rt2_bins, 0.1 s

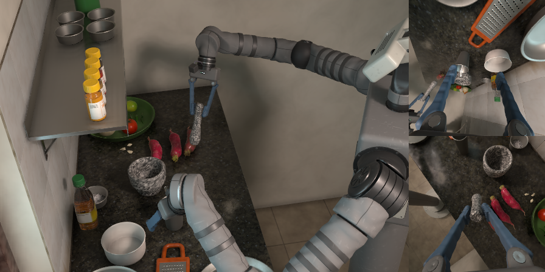R 657 -211 209, 5 45 -89, 100 0 6, 26. L 567 282 196, 41 -37 -83, 67 74 0, 100. Camera 77 1230 1263, 29 -75 -60, -94 -33 -5

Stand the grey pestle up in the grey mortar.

0 134 138 129 133 128 117 255 128 128 128 128 128 128 49
